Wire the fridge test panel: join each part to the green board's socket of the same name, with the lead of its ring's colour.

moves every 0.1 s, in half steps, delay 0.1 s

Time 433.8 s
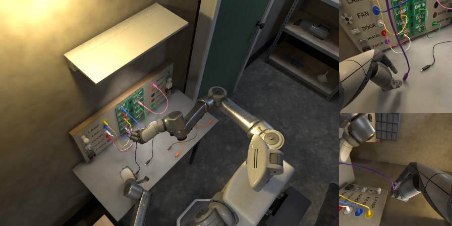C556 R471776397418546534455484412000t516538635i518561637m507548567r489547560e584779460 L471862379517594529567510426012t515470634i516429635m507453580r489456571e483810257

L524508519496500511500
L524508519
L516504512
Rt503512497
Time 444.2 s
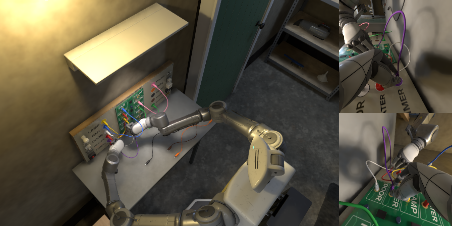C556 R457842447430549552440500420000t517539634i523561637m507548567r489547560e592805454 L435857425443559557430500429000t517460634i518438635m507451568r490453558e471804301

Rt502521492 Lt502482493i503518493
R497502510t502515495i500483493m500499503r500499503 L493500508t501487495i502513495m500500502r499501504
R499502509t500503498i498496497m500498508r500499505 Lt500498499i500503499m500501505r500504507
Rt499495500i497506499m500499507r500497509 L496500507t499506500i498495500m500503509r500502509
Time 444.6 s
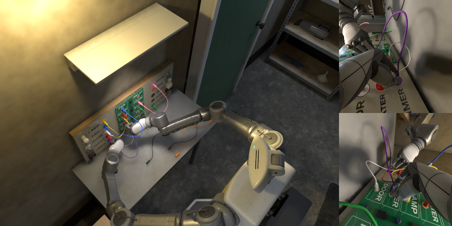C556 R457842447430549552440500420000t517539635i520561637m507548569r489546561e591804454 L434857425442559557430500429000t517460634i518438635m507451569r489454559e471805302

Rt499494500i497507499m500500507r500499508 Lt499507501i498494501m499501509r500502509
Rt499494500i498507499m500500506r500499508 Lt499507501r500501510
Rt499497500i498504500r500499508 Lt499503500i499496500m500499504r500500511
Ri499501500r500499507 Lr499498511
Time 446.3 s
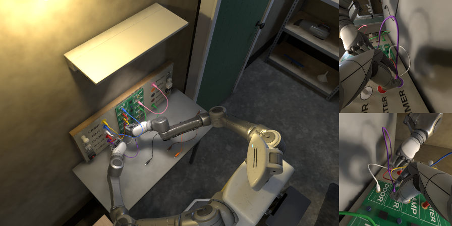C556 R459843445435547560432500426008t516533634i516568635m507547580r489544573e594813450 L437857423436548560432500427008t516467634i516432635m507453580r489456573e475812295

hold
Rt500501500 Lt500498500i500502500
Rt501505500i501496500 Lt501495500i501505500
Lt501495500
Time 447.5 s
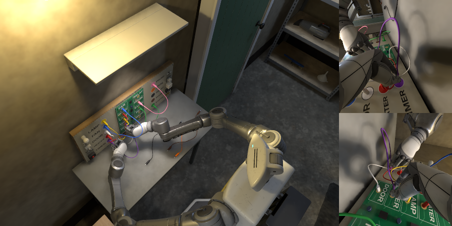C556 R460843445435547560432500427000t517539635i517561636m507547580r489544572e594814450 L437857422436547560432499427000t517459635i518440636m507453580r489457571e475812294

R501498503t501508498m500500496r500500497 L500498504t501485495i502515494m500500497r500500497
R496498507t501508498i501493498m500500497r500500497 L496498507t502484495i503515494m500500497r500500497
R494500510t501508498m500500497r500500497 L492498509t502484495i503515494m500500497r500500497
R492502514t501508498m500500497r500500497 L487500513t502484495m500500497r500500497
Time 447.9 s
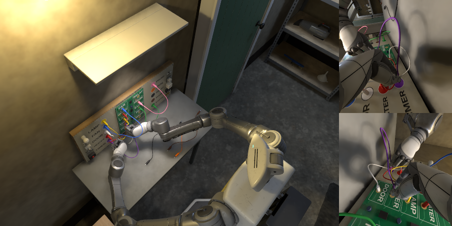C556 R459843445435547560432500427000t517541634i517560635m507547576r489544568e594814450 L438857423436547560431500427000t517458635i518441636m507453575r489456567e475813295

R489502519t501508498m500500497r500501497 L486500515t502485495m500500497r500499497
R487502522t501508498m500501498 L484500519t502485495m500500497r500499497
R485504526t501508498 L480500521t502485495m500500497r500499497
R483504529t501508498r500500501 L480502521t502485495m500500497r500499498
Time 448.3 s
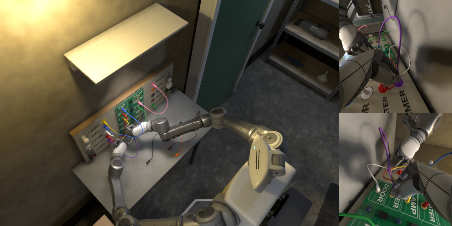C556 R459843445435547560432500427000t517541635i517561635m507547572r489545564e593813449 L437857423436547560432499427000t517458635i519441636m507453571r489456563e476813297

R483504529m500500501 L484502519t501486495i501514495m500499498
L484502519t501488496i501512496r500499499
Lt501490497i501510497m500500501r500499501
Lt501490497m500500503r500500502
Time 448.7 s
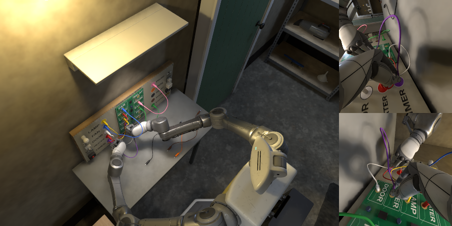C556 R458843446435547560432500426000t517539635i518561635m507548573r489545565e592813449 L436857424436548560432499427000t517458635i518441636m507452568r489455561e476814299

Rt502512496i502489497m500500499r500500499
Rt502513495i502488496m500500498r500501499 Lt501490497m500500503r500501502
Rt501514495i502487495r500501498
Rt501515495i502486495m500500498r500501498 Lt501489497r500501502
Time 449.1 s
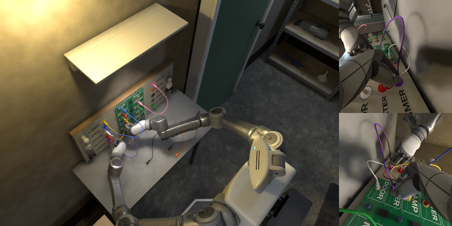C556 R457843448435546560432500427000t517540635i517562636m507548572r489545564e591812449 L436857424436548560431499427000t517459635i518442636m507452571r489455563e476814298

R503502502t501513496i502488496m500500499r500500499 L491498511t501491498i500507498m500501501
R512498491t500504498i501496498m500499503r500498504 L503496499t500498499i499499499m500501504r500501504
R524494479t499496499i499504499m500498505r500497507 L516492489t499506499i498492499m500500506r500501506
R536488468t499493500i499506500m500497506r500498508 L529486478t499507499i499490499m499500506r500501506
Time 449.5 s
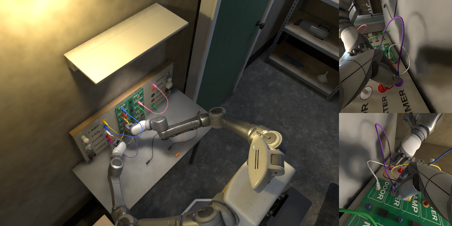C556 R457843448435546560432500427000t517540635i517562636m507548571r489545563e592813449 L436857424436548560432499427000t517460635i518442636m507453574r489456566e475813297

R541476462t499493500i499506500m500498504r500500506e522502513 L538476467t499507500i499490500
R541464462m499500502r500500503e519492516 L539464465t499504500i499495500m500500502
R529472475t500499500i500502500m499501502e510492511 L528470477
R512490491e501496503 L512488491
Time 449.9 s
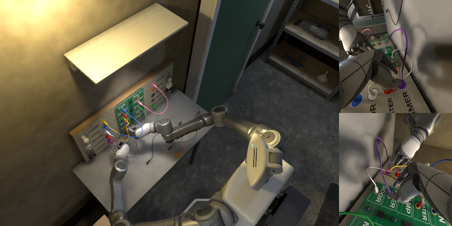C556 R465839441435546560432500427008t516533634i516568635m507545578r489543572e598813453 L443853418435547560432499427009t516467634i517432635m507453580r489457571e472806289

R502500501m500501502e497498501
Ri500499500e496498500
hold
hold
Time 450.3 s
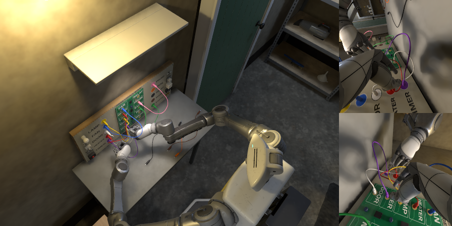C556 R466838439435547560432500427009t516533634i517569636m507546579r489543572e598813453 L444852417436547560432500427009t516468634i516432635m507453580r489457571e472805287

R503498499
R496508507
R490520513
R486526515
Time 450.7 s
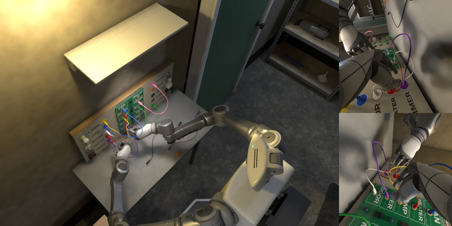C556 R465839440435547560432500427008t516533634i517568635m507547580r489543572e598813453 L444852417436547560432499427009t516468634i516432635m507453580r489457571e472805287

R486524515
R488512512499500502500
R491502511
R492498509
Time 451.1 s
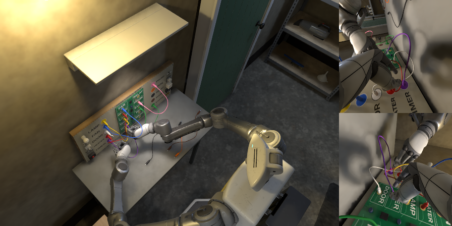C556 R462844443435547560432500427008t516533634i517568635m507547580r489543572e596815450 L444852417436547560432500427009t516468634i516432635m507453580r489457571e471805287

R494498510
R497496505
hold
hold
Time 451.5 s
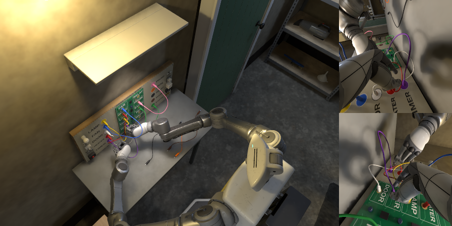C556 R460844445435547560432500427008t516533634i517568635m507547580r489543572e594814450 L444852417436547560432499427009t516468634i516432635m507453580r489457571e471805287

Rt500502500i500498500
Rt501505500i500495500
hold
Rt501505500i501495500
Rt501504500i501495500
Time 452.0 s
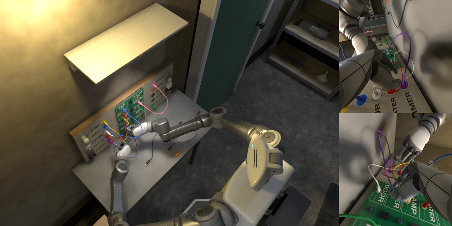C556 R460844445435547560432500427003t516537634i517564636m507547580r489543572e594814450 L444852417436547560432500427009t516468634i516432635m507453580r489457571e471805287

Rt501504500i501495500
Rt501505500i500495500
Rt500501500
Rt501506498i501493498r500500499
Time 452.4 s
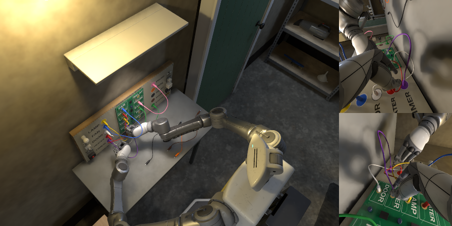C556 R460844445435547560432500427000t517540635i518560636m507547580r489543572e594814450 L444852417436547560432500427009t516468634i516432635m507453580r489457571e472805287

Rt501512496i502487496m500500497r500500497
R502498501t502516495i503485494
R500498504t502515495m500500496r500500497
R496496507t501515495m500500497r500500497
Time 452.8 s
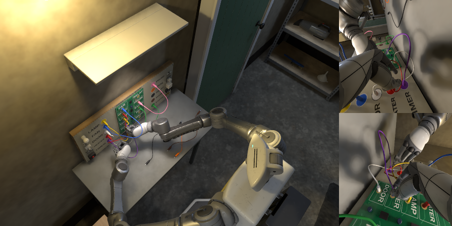C556 R460844445435547560432500427000t517541635i518558636m507547577r489543569e594814450 L444852417436547560432500427009t516468634i516432635m507453580r489457571e472805287

R494496510t502515495m500500497r500500497
R492498514t501515495m500500497r500500497
R490500520t501514495m500500497r500501497
R489500522t501513496i501486495m500500497r500501497
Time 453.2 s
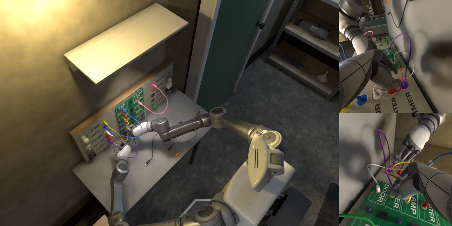C556 R459843445435547560432499427000t517542634i519558636m507547573r489543565e593814450 L444851416435547560432500427009t516468634i516432635m507453580r489457571e472805287

R489500522t501508498i500491497m500501497
Rt501508498m500501499r500501499
hold
Rt501509497m500500502r500501501
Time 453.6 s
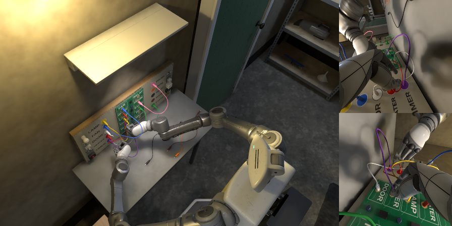C556 R459843446435547560432499427000t517541635i518558636m507548571r489545563e593813450 L444851417435547560432500427009t516468634i516432635m507453580r489457571e472805287

R496502514t501509497 L502498501
R501500505t501505498i501496498m500500502r500499503 L507498497
R510498494t499497499i499504499m500500502r500499505 L511498493
R522496483496500502500t499493500i499509500m500497505r500498507 L516496484504500498500
R535494469491500507500t499492500i499509500m500498505 L525492478510500492500
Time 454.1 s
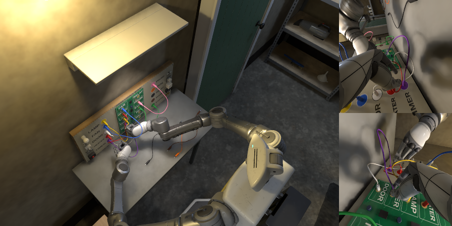C556 R459843445435547560432499427000t517539634i517560635m507548574r489544567e594813450 L445852416436547560432500427009t516468634i516432635m507453580r489457571e471804286

R545490464487500513500m500499504 L531490472514500488500
R547488465483500518500 L530488469518500485500
R547488468478500522500m500501502 L525490470523500481500
R549488469476500525500 L521490473526500476500
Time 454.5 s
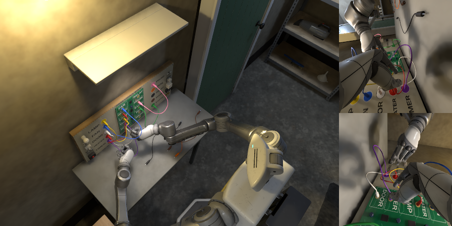C556 R468841438430547554433484428008t516533634i517568635m507546578r489543571e603822448 L451850410441547565432515428009t516468634i516432635m507453580r489457571e478814278

R552490471474502524500 L522488471528498477500
R556486473472502523500 L526486469527496479500
R563482480473504519500 L536482468520492482500
R573480488471508513500 L544478470513488487500
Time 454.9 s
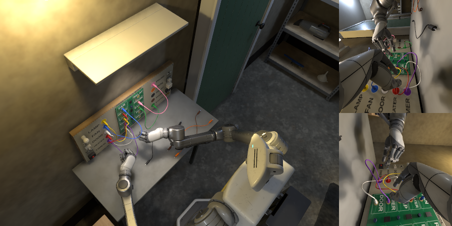C556 R479839431423545546437459434009t516532634i517569636m507547580r489543571e616838438 L456848403448544573438540432009t516468634i516432635m507453580r489457571e493831271

R585476495469510505500 L554474472504484493500
R594474503468510499500 L564470471498480496500
R601472507466512494500 L571466470494476499500
R605470511466512491500 L573464471493476500500
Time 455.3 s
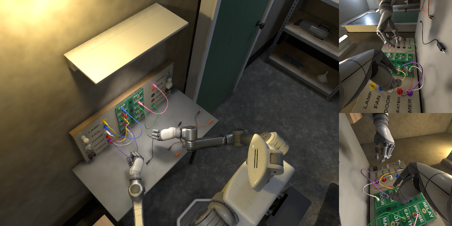C556 R498834430425553540434444450009t516532634i517569636m507547580r489543571e632844434 L468842397441546566450544425009t516468634i516432635m507453580r489457571e498831261

R605470511467512489500 L574464470490476501500
R606470514467514489500 L572466469488476500500
R605470511467514489500 L571466468488474500500e478484522
R605468511467512489500 L572466469490474501500e493510535
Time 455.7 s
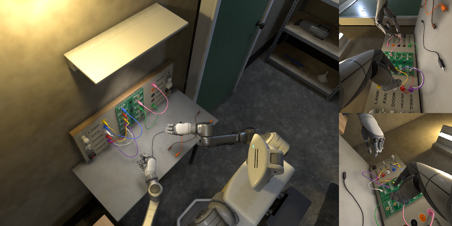C556 R521828432433568531426439472009t516532634i517569636m507547580r489543571e650843436 L483835389430550551465538414009t516468634i516432635m507453580r489457571e489820257

R605468511467512489500 L572466469488474500500t500499500e506536548
R602472512467512489500e590452526 L569468471488476500500e517554561
R583480513470512491500e591396573 L558476481490478501500e523558570
R565486513475510492500e585328616 L547482491492480502500
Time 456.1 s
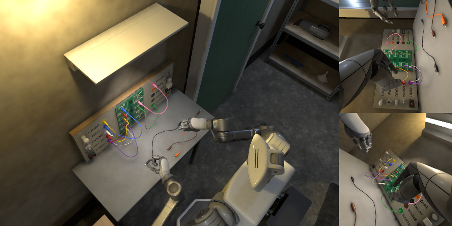C556 R543823434440578518420440494009t516532634i517569636m507547580r489543571e669836439 L497828382422553534481531407009t516467634i516432635m507453580r489457571e490826266

R555492517475508492500e569304607 L542486500490482501500
R551500524471508490500e558350558 L542494511490480501500
R544508528467510489500e549412515 L543504526490476501500
R528520535467512489500e531452502 L541516545490474501500e569558625
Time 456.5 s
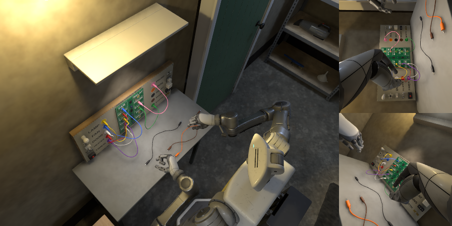C556 R554822438447584506416446511009t516532634i517569636m507547580r489543571e685802458 L506826382418555519495525403009t516467634i516432635m507453580r489457571e497837283

R511530544467512489500 L535524563488474500500e593558616
R500538547467512489500 L529532573488474500500e612554604
R497538547467514489500 L526534574490474501500e601536596
R496538546467514489500 L527534572490474501500e575514594
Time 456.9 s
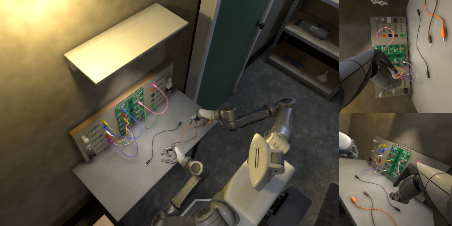C556 R557830447453587488415458532009t516532634i517569636m507547580r489543571e689794458 L513832395417555497514516402009t516467634i516432635m507453580r489457571e516849308

R497538545467512489500 L527532572491476499500e558496593
R497540545468512490500 L527534572491476499500e554488588
R497540545468514490500 L525536571491476499500e540478589
R498540546467512489500 L525534571489478498500e521464594
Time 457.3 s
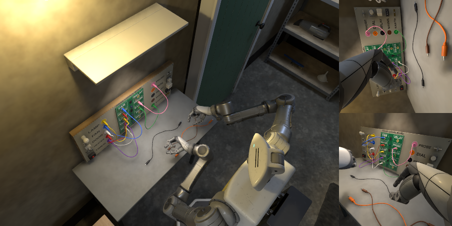C556 R556839457458585470416475548009t516532634i517569636m507547580r489543571e687790461 L519840410419554477533509406009t516467634i516432635m507453580r489457571e530850328

R498540546467512489500 L524534573489478498500e513452596
R497540545468512490500 L522534572491476499500e522448595
R497538540470512491500 L522530564493478500500e537454583
R499520525482508494500 L514518539497488498500
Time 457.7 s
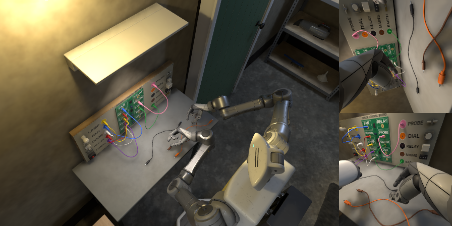C556 R555848467460578452420495559009t516532634i517569636m507547580r489543571e681785466 L525848426425551458550502413009t516467634i516432635m507453580r489457571e535840348

L506504510499498497500
R501496494
hold
hold
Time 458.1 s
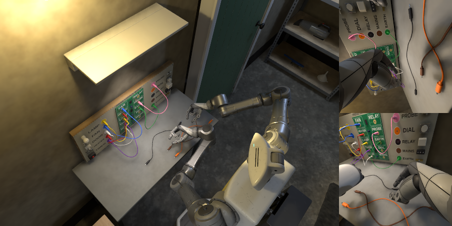C556 R556850469460576449421500561009t516532634i517569636m507547580r489543571e679782467 L526849429427550455553500415009t516467634i516432635m507453580r489457571e539837354

hold
R497500498 L498500499
L498500496
L496500495
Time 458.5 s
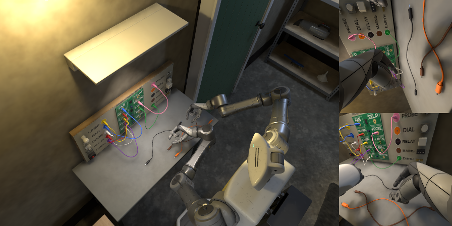C556 R555850469460577449421500561009t516532634i517569636m507547580r489543571e678783467 L526850429427551455552500415009t516467634i516432635m507453580r489457571e539837354

hold
R500498496
hold
L502518497e495496501
L500554496e481494500
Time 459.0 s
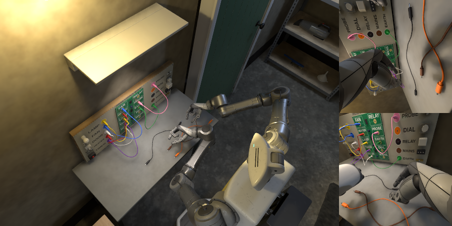C556 R555850469460577449421500561009t516532634i517569636m507547580r489543571e678783467 L525850429427551455552500415009t516467634i516432635m507453580r489457571e539837354

L499576495e477492500
L500576496e481492505
L500560496e484490507
L500544496e489490507
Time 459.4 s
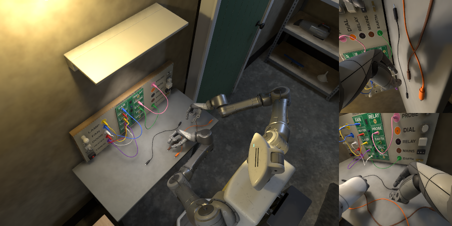C556 R555850469460577449421500561009t516532634i517569636m507547580r489543571e678783467 L525864429426550455552500415009t516467634i516432635m507453580r489457571e534836354

L499528497e491490507
L501516498e493492508
L499508497e496494507
L499502497
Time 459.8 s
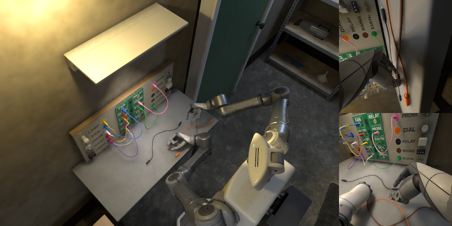C556 R555850469460577449421500561009t516532634i517569636m507547580r489543571e678783467 L526872429426550455552500415009t516467634i516432635m507453580r489457571e532834355

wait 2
Lt500497500i500502500
Lt501496500i501504500
Lt501495500
Lt501494500i501505500
Lt501493500i501506500
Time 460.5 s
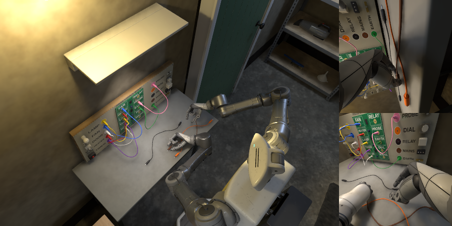C556 R555850469460577449421499561009t516532634i517569636m507547580r489543571e678783467 L526872429426550455552500415008t516466635i516432636m507453580r489457571e532834356

Lt501492500i501507500
Lt502491499i501508499
Lt502489498i501509499
Lt502489498i501509499
